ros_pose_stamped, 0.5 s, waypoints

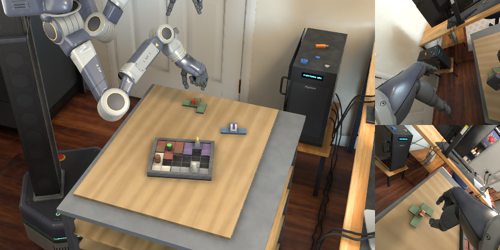R 508 -213 109, 0 0 -100, 95 -32 0, 27, tips 15 18 125, 15 76 126, 7 43 74, -10 40 66, -22 39 59. L 506 14 294, 0 0 -100, -100 0 0, 96, tips 15 12 123, 21 -106 124, 4 -106 125, -13 -107 122, -28 -104 102. Base. Camera 231 -1713 1130, 13 78 -62, 99 -17 0
right_pose: {position: {x: 0.5080, y: -0.2132, z: 0.1092}, orientation: {x: -0.811, y: -0.585, z: 0.000, w: 0.001}}
right_gripper: {position: 0.0266}
right_thumb: {thumb_x: 0.0150, thumb_y: 0.0180, thumb_z: 0.1248}
right_index: {index_x: 0.0152, index_y: 0.0758, index_z: 0.1257}
right_middle: {middle_x: 0.0065, middle_y: 0.0433, middle_z: 0.0740}
right_ring: {ring_x: -0.0101, ring_y: 0.0402, ring_z: 0.0656}
right_little: {little_x: -0.0215, little_y: 0.0386, little_z: 0.0591}
left_pose: {position: {x: 0.5059, y: 0.0144, z: 0.2941}, orientation: {x: -0.707, y: 0.707, z: 0.002, w: 0.000}}
left_gripper: {position: 0.0960}
left_thumb: {thumb_x: 0.0151, thumb_y: 0.0120, thumb_z: 0.1231}
left_index: {index_x: 0.0211, index_y: -0.1057, index_z: 0.1242}
left_middle: {middle_x: 0.0040, middle_y: -0.1062, middle_z: 0.1253}
left_ring: {ring_x: -0.0125, ring_y: -0.1069, ring_z: 0.1215}
left_little: {little_x: -0.0281, little_y: -0.1044, little_z: 0.1022}
base: {forward: 0.0000, left: 0.0000, turn_left: 0.000}

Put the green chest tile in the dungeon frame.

right_pose: {position: {x: 0.5094, y: -0.1984, z: 0.0706}, orientation: {x: -0.841, y: -0.540, z: -0.003, w: -0.001}}
right_thumb: {thumb_x: 0.0150, thumb_y: 0.0181, thumb_z: 0.1248}
right_middle: {middle_x: 0.0066, middle_y: 0.0435, middle_z: 0.0737}
right_ring: {ring_x: -0.0102, ring_y: 0.0403, ring_z: 0.0650}
right_little: {little_x: -0.0213, little_y: 0.0386, little_z: 0.0591}
left_pose: {position: {x: 0.5057, y: 0.0141, z: 0.2943}, orientation: {x: -0.707, y: 0.707, z: 0.001, w: 0.000}}
base: {forward: 0.0001, left: 0.0002, turn_left: 0.000}
